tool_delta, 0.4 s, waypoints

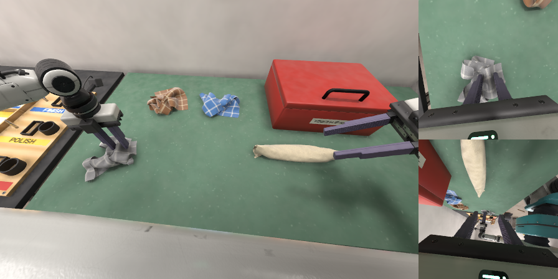R 312 301 207, -86 50 10, -11 0 -99, 60. L -321 437 289, 0 100 -1, 99 0 14, 33. Base. Head 6 54. Camera 1268, 0 81 58, 100 0 0

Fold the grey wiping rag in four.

R500500500500500500500 L500500500500500500487 B500500500
